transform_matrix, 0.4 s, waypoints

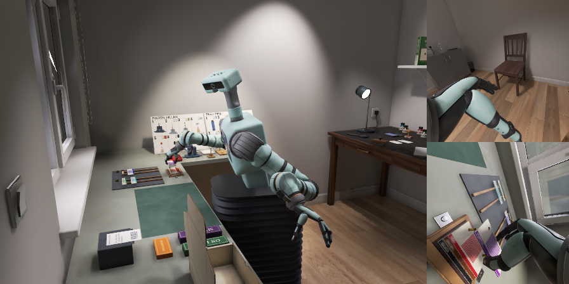R 413 -410 64, 9 -41 -91, 98 21 0, 23, tips 13 14 104, 13 64 105, 5 37 53. L -48 628 116, 23 52 -82, 91 -42 -2, 81, tips 13 10 103, 18 -89 104, 3 -90 105. Base. Camera 316 1463 649, -9 -97 -24, -100 9 -2
right matrix: -0.185 0.979 0.090 0.413 0.887 0.205 -0.413 -0.410 -0.422 0.003 -0.906 0.064; gripper: 0.023; thumb: 0.013 0.014 0.104; index: 0.013 0.064 0.105; middle: 0.005 0.037 0.053
left matrix: 0.358 0.906 0.226 -0.048 0.739 -0.423 0.524 0.628 0.570 -0.020 -0.821 0.116; gripper: 0.081; thumb: 0.013 0.010 0.103; index: 0.018 -0.089 0.104; middle: 0.003 -0.090 0.105
base: 0.000 0.000 0.000

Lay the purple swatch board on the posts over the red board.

right matrix: -0.186 0.979 0.083 0.404 0.889 0.204 -0.411 -0.406 -0.419 -0.003 -0.908 0.049; gripper: 0.008; thumb: 0.014 0.030 0.102; index: 0.015 0.049 0.103
left matrix: 0.358 0.906 0.225 -0.048 0.739 -0.423 0.524 0.628 0.570 -0.021 -0.821 0.116; middle: 0.003 -0.089 0.105
